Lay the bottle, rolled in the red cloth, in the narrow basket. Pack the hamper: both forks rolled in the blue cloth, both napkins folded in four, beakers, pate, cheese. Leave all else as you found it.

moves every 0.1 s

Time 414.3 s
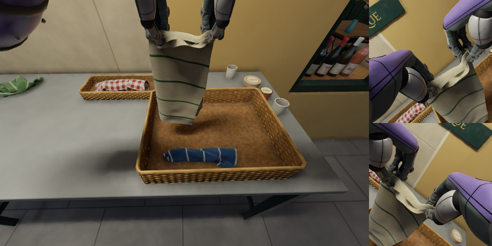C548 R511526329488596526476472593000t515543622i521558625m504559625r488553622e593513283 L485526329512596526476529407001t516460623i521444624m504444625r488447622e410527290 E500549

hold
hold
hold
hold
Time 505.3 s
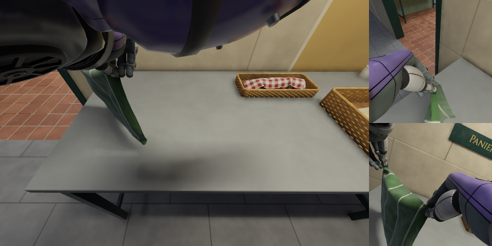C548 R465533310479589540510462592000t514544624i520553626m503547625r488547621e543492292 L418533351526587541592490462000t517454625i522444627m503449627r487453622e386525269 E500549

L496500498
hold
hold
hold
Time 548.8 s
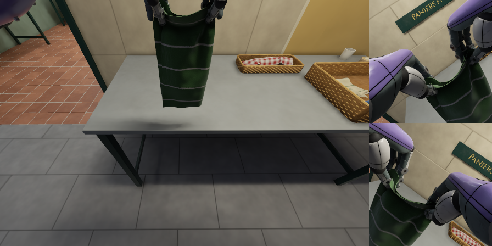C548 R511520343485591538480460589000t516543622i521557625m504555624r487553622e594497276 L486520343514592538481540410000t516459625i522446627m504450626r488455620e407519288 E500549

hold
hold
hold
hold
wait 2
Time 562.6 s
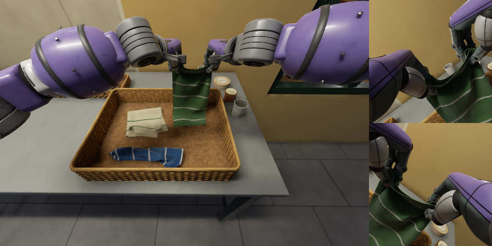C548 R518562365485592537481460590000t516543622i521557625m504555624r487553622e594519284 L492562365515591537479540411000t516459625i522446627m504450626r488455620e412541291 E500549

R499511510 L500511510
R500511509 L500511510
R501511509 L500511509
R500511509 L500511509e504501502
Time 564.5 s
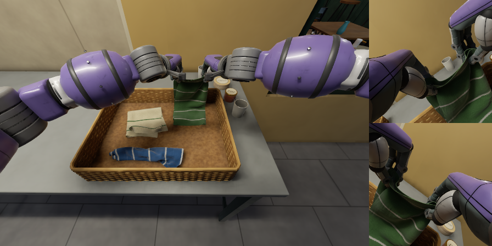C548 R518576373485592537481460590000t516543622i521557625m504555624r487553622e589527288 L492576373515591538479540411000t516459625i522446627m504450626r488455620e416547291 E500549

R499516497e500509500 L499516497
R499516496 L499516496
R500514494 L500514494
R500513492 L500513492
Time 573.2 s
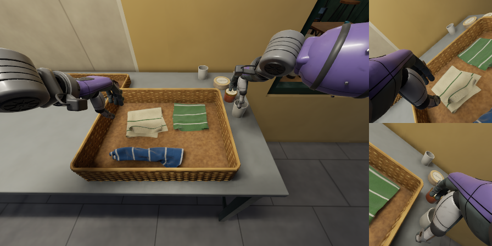C548 R546582355499600501497499600082t515498624i521595625m504595625r487596621e602524278 L445572326504598518479519404033t515477624i521429626m504429626r488428622e377536251 E500549

R519501515499502500500e500498500 L478494494503500499500
R518502514499503499500e499498501 L478494494503500499500
R517503513e498499502 L480494494503500500500
R514504511499502500500 L483495495503500500500
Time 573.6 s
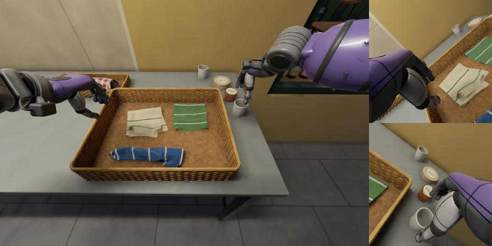C548 R553583361500600500500500600082t515498624i521595625m504595625r487596621e601524278 L436569324505597523479524405033t515477624i521429626m504429626r488428622e373533239 E500549

R511505509 L488497497
R508509507 L491499498
R506509505 L495498499
R504511503 L498499499
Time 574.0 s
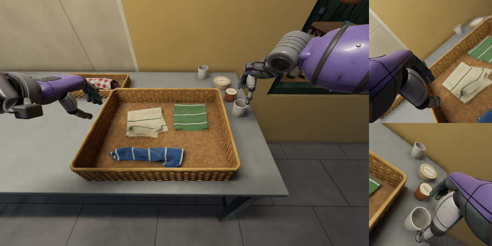C548 R557586363500600500501500600082t515498624i521595625m504595625r487596621e601525279 L433569323505597524479524405033t515477624i521429626m504429626r488428622e372531234 E500549

R502511502
R501511502
R501507501
hold
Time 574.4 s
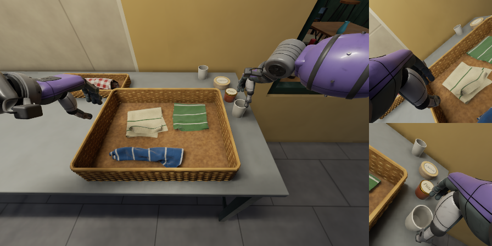C548 R557590364500600500501500600082t515498624i521595625m504595625r487596621e600527279 L433569323505597524479524405033t515477624i521429626m504429626r488428622e372531234 E500549

hold
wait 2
R500505501
R500511500
R500515500
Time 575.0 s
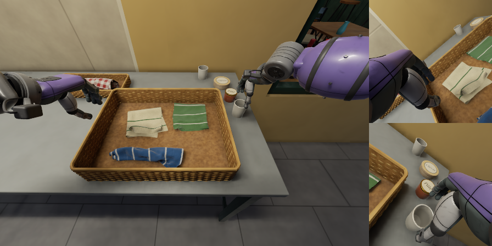C548 R557592364500600500501500600082t515498624i521595625m504595625r487596621e600528279 L433569323505597524479524405033t515477624i521429626m504429626r488428622e372531234 E500549

R500515500
R500514500
R500514500t500504500i500497500m500497500r500497500
R500514500i500498500m500498500r500496500
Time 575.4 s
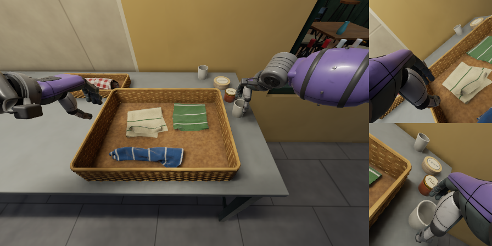C548 R557599364500600500501500600081t515499624i521594625m504595625r487595621e600531280 L433569323505597524479524405033t515477624i521429626m504429626r488428622e372531234 E500549

R500513500t500509501i500495501m500497501
R499513500t500502500i500499500m500499500e497503503
R500512500t500499500i500499500m500498500
R500506500
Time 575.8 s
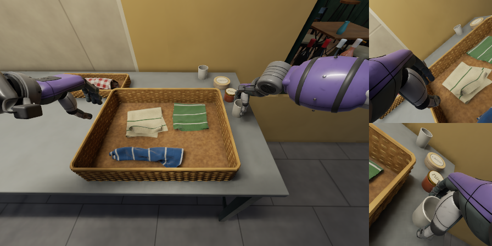C548 R557604364500600500501500600073t515504625i521591626m504592625r487592621e599533281 L433569323505597524479524405033t515477624i521429626m504429626r488428622e372531234 E500549

hold
R500500500
Rt500502500i500498500m500497500r500497500 L499500500
Rt500505500i500496500m500495500r500495500
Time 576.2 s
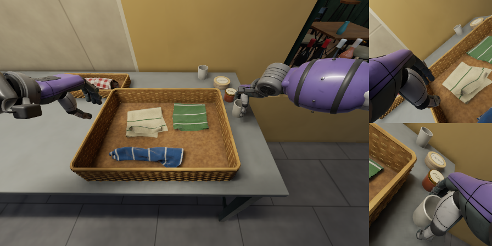C548 R557604364500600500501500600072t515503624i521590626m504590625r487590621e599533281 L433568323505597524479524405033t515477624i521429626m504429626r488428622e372531234 E500549

Ri500496500m500495500r500495500
Rt500504500i500496500m500495500r500495500
Rt500504500i500496500
Rt500504500i500498500m500499500
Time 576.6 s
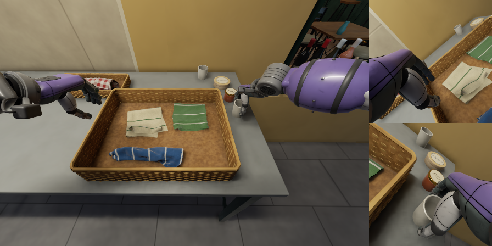C548 R557604364500600500501500600061t515509624i521585626m504584625r487585621e599533281 L433568323505597524479524405033t515477624i521429626m504429626r488428622e372531234 E500549

Rt500501500i500499500m500499500
Rt500502500i500499500m500499500
Rt500506500i500496500m500497500
Rt500502500i500499500m500499500
Rt500499500
Rt500497500m500501500
Rt500502500i500497500m500497500r500497500
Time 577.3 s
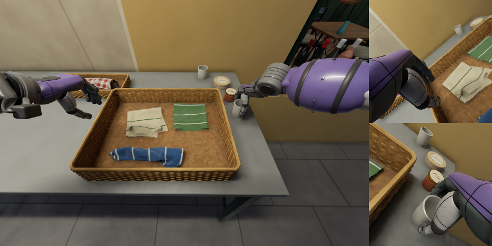C548 R557604364500600500501500600056t515512624i521583626m504583625r487584621e599533281 L433568323505597524479524405033t515477624i521429626m504429626r488428622e372531234 E500549

Rt500505500i500495500m500495500r500495500
Rm500495500r500495500
Rt500499500i500495500m500498500r500495500
Rt500502500i500499500r500494500
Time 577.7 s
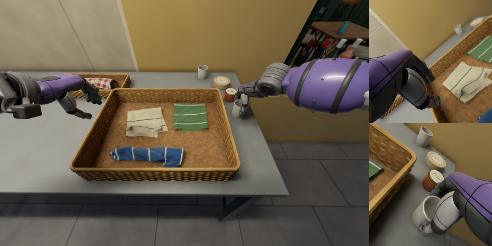C548 R557604364500600500501500600050t515513625i521578626m504579626r487579621e599533281 L433568323505597524479524405033t515477624i521429626m504429626r488428622e372531234 E500549

Rt500507499i500497499m500498499
Rt501513498i500496499m500497499
Ri500495499
Rt500512499i500493500m500495500r500498500
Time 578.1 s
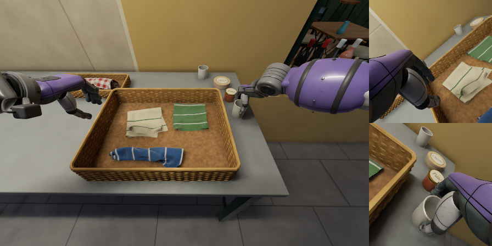C548 R557605364500600500501500600048t515516624i521578625m504580625r487574621e599533281 L433568323505597524479524405033t515477624i521429626m504429626r488428622e372531234 E500549

Rt500510499m500494499
hold
Rt500511499
hold
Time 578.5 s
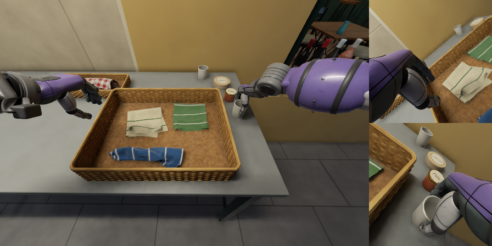C548 R557604364500600500501500600048t515515624i521577626m503579625r487573621e599533281 L433568323505597524479524405033t515477624i521429626m504429626r488428622e372531234 E500549

hold
hold
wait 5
R500496500
R500492500
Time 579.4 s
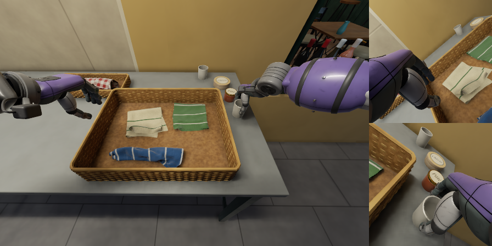C548 R557604364500600500501500600048t515515624i521577626m503579625r487572621e599533280 L433568323505597524479524405033t515477624i521429626m504429626r488428622e372531234 E500549

R500490500
R500490500
R500491500
R500490500
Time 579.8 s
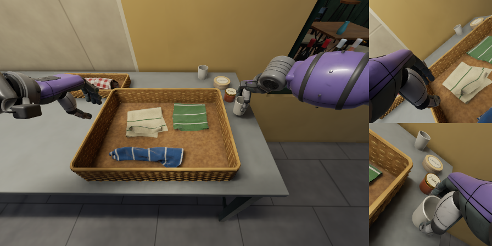C548 R557599364500600500501500600048t515515624i521577626m503579625r487572621e600531280 L433568323505597524479524405033t515477624i521429626m504429626r488428622e372531234 E500549

R499485500
R499480500
R499479499
R499479499
